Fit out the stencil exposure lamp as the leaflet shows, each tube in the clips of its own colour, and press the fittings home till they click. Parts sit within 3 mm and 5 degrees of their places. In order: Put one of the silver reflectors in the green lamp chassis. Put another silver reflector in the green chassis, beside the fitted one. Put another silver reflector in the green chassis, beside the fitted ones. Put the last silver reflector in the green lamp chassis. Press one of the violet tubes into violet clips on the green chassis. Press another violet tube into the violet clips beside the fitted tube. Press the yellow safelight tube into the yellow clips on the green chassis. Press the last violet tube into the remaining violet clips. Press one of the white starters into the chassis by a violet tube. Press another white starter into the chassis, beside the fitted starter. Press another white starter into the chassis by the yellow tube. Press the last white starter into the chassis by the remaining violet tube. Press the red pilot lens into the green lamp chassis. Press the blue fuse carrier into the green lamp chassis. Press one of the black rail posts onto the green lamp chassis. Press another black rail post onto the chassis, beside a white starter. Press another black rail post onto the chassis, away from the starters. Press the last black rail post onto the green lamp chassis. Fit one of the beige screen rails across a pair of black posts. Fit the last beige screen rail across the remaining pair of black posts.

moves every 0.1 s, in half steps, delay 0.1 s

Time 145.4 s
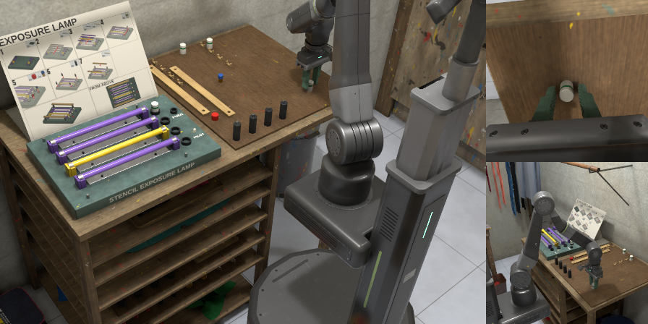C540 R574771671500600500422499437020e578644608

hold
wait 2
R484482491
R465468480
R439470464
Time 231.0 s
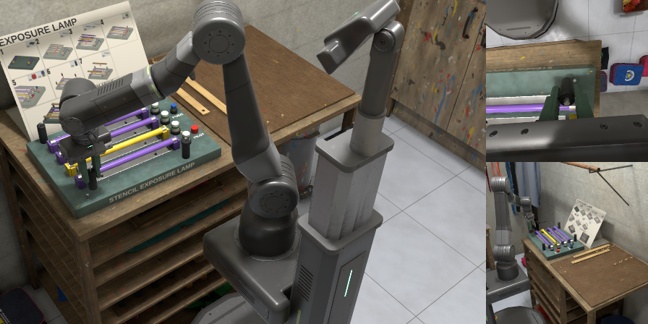C540 R424754531501600500422501438021e497643520

R496506498
hold
hold
hold
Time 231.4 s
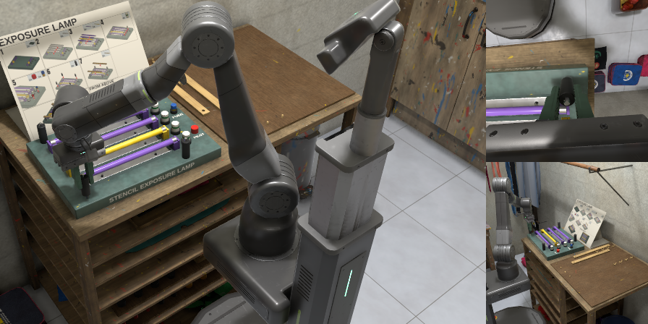C540 R422756530500600500422500438021e496643519

hold
R504498502
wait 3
R503502501
R504504502
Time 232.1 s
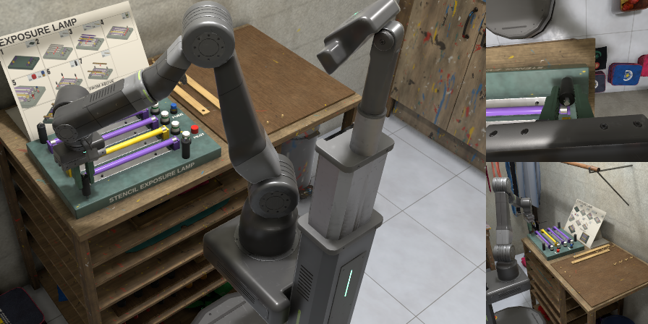C540 R422756530500600500422500438021e497643520

R504510502
R504516502
R503522501
R501524502
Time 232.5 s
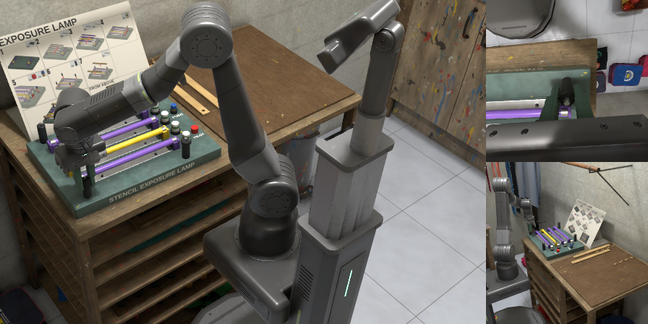C540 R423759531500600500422500438021e495644519

R501518502
R501516502
hold
hold
R501506502
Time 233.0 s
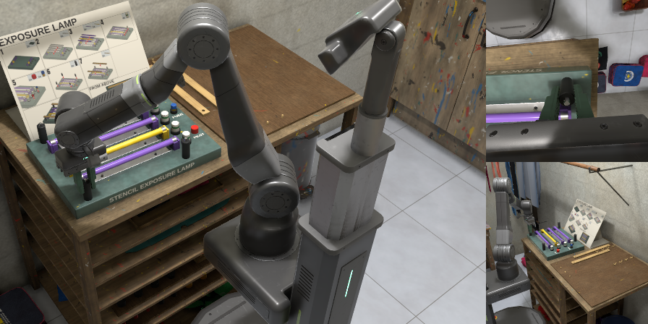C540 R423760531500600500422500438021e494644519

R501496502
R501494502
hold
hold
R503498501
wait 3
R503498501500500500513
hold
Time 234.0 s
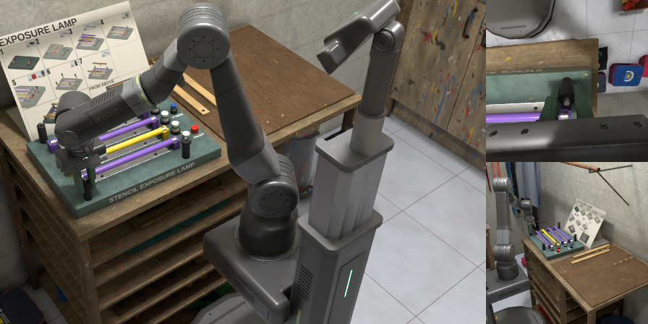C540 R423760531500600500422500438021e494644519

hold
hold
hold
hold
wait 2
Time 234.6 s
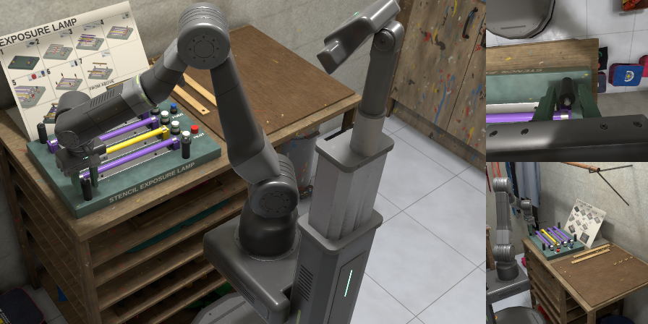C540 R423760531500600500422500438034e494644519

R501468502
R503436505
R518422524
R534428547
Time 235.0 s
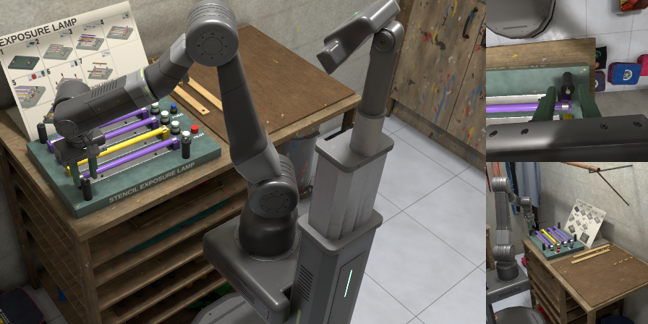C540 R425747534500600500422500438034e502641521

R550448570
R559470583500500500506
R563484590
R564490592
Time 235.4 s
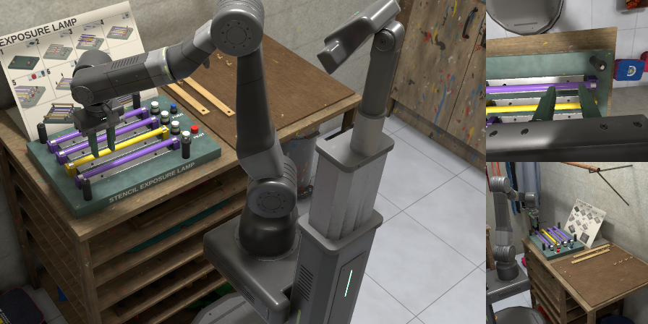C540 R436741550500600499422499438034e513638525

R567496592
R565498593
R565500593
R565500593
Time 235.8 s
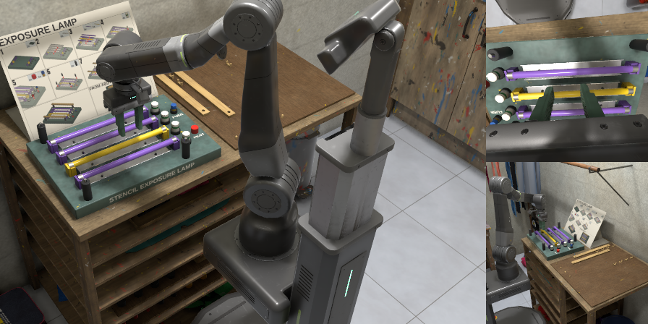C540 R452741572499600499422499438040e519637528

R567500592
R567500592
R564502592
R564502592
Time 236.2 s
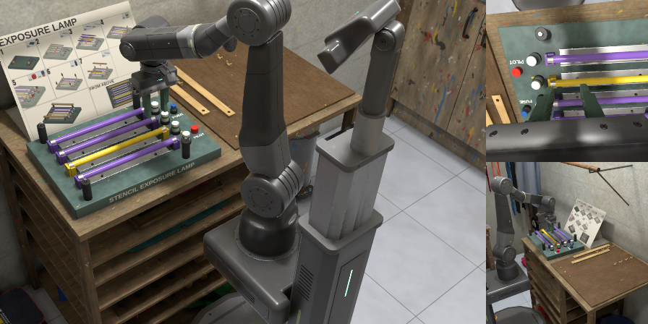C540 R466741592499600499422499438040e521637532

R565500593
R565500593
R565502593
R564504594
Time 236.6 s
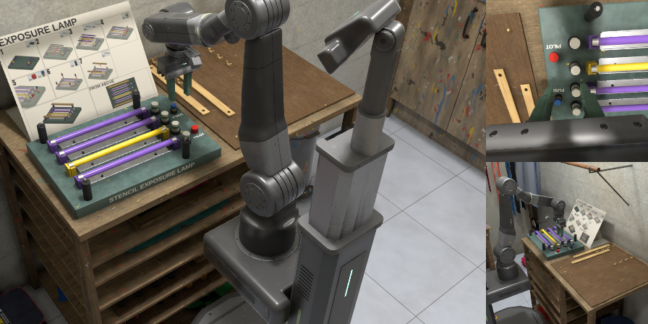C540 R478740610499600499422499438040e520638540

R564508592
R564516592
R562526588
R560540585
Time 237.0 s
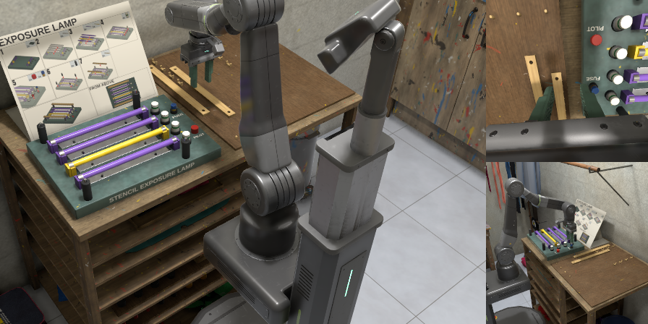C540 R492744629499600499422499438040e518642553

R553558575
R544574562
R527578537
R512570518
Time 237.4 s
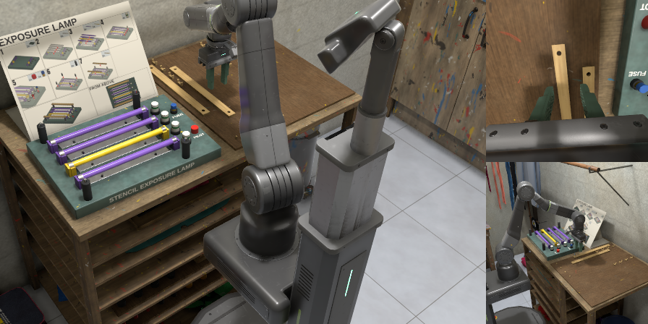C540 R501760643500600499422499438040e516648568

R503542505
R502514499
hold
hold
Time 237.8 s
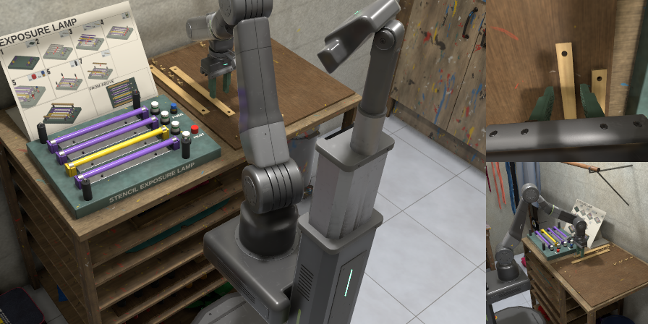C540 R502764643500600499422500438040e515649571

hold
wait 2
R498498497
hold
hold
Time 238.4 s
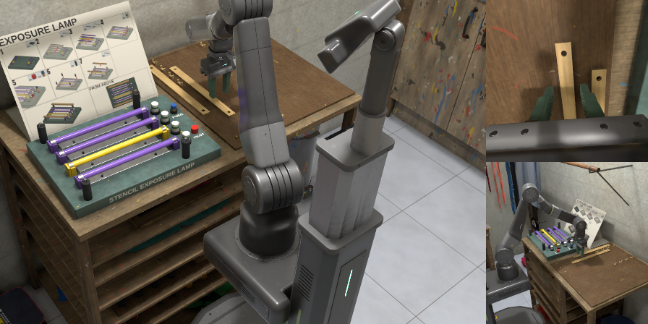C540 R501764643500600500422500438040e515649571

hold
R489504512
R475508531
R460514548
R453518559
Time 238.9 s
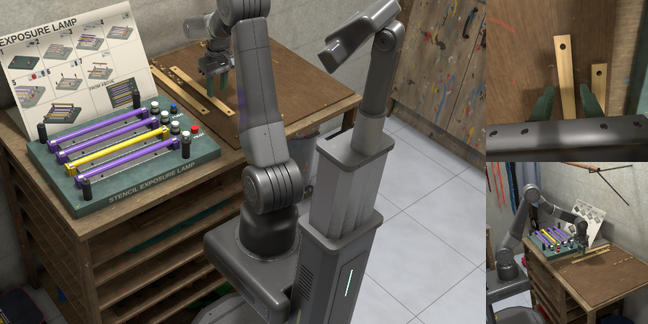C540 R498765648500600499422500438040e512653576

R448522562
R454524557
R471530536
R491534511503500501500
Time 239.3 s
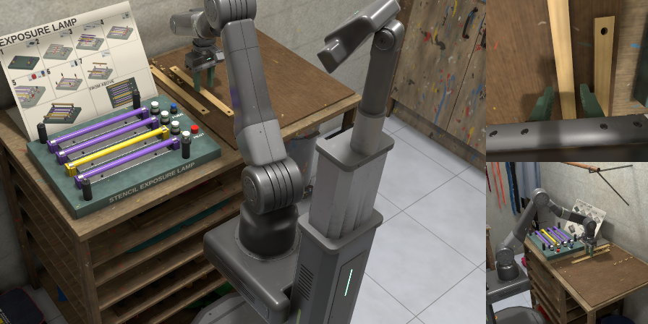C540 R487771661500600499422500438040e505662586

R499520498
hold
R501498497
R501500497500500500461
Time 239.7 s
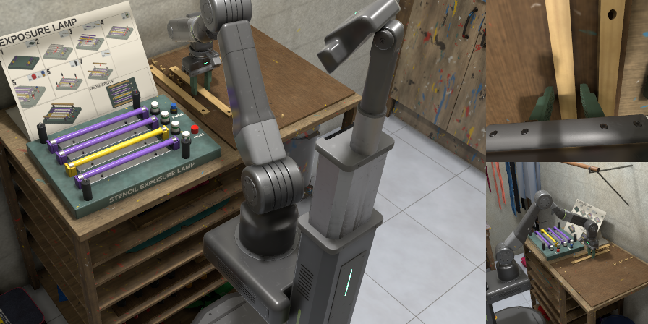C540 R487774662500600500422500438040e505663587

hold
hold
hold
hold
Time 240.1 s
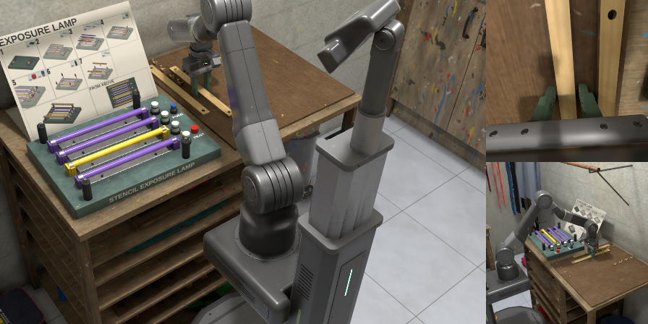C540 R487775662500600500422500438025e505663587

hold
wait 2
R501470497
R499440496
R500418490500492500500
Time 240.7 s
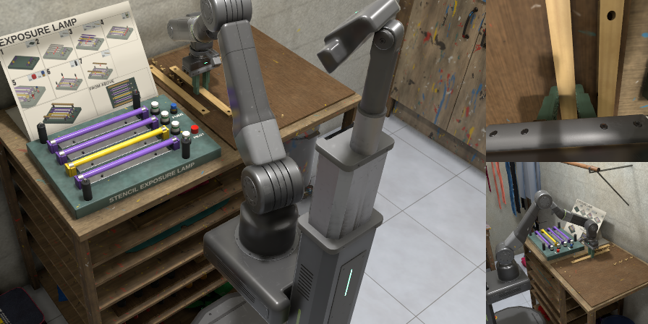C540 R487770662500600500422500438025e506661585

R501408480500482500500
R503410464500474500500
R504422449500468500500
R505446432500464500500
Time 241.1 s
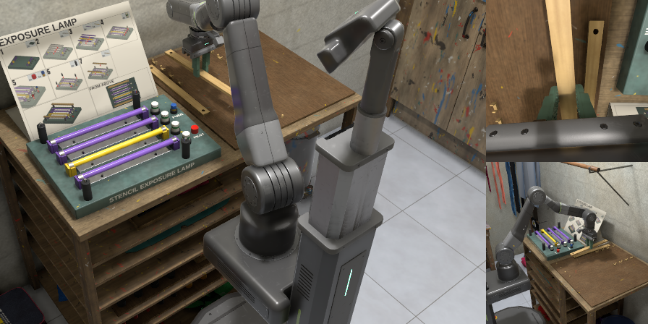C540 R487752656500600500432500426025e510652573

R503468416499464498500
R489486409499464498500
R472494413500464500500
R450498423500462500500
